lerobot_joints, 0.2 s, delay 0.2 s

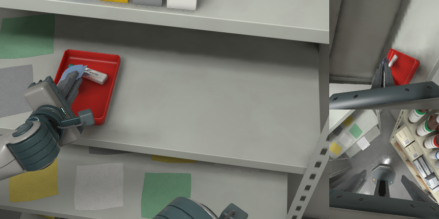R joints 115 12 -85 109 -64 91 -82, 440 44 271, 0 0 -100, 0 -100 0, 128. L joints 12 52 -4 122 -3 -88 0, 608 617 114, 65 66 -37, 13 -58 -81, 5. Torso joints 794. Camera 305 -107 997, 37 49 -79, 80 -59 1
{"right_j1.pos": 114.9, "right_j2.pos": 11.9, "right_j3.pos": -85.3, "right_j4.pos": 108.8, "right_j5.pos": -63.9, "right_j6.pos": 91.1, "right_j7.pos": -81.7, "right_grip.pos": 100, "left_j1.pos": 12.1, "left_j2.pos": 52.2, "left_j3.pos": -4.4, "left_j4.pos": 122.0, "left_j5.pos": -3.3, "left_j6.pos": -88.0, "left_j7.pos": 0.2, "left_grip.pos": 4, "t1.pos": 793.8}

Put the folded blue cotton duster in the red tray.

{"right_j1.pos": 114.9, "right_j2.pos": 11.8, "right_j3.pos": -85.3, "right_j4.pos": 108.8, "right_j5.pos": -63.9, "right_j6.pos": 91.1, "right_j7.pos": -81.7, "right_grip.pos": 100, "left_j1.pos": 11.2, "left_j2.pos": 52.8, "left_j3.pos": -3.1, "left_j4.pos": 121.5, "left_j5.pos": -2.2, "left_j6.pos": -87.2, "left_j7.pos": 0.6, "left_grip.pos": 0, "t1.pos": 793.8}
